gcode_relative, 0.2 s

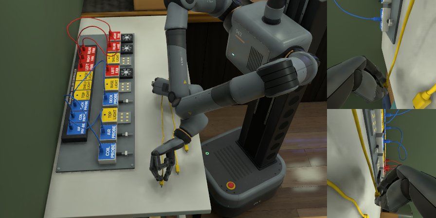R 428 -146 50, -34 -73 -60, 83 -53 18, 5, tips 16 34 124, 24 58 125, 6 52 124, -13 41 59. L 624 239 51, 40 68 -61, -91 37 -18, 4, tips 16 -34 124, 24 -58 126, 6 -53 123, -13 -41 59. Base. Camera 896 770 1040, -31 -60 -74, -89 46 0

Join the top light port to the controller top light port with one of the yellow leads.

T1 G91 G1 X5.0 Y-1.7 Z7.4 A1.8 B-0.9 C-0.5 S0.0
T2 G91 G1 X1.7 Y-4.3 Z7.4 A-2.2 B0.1 C1.0 S0.0
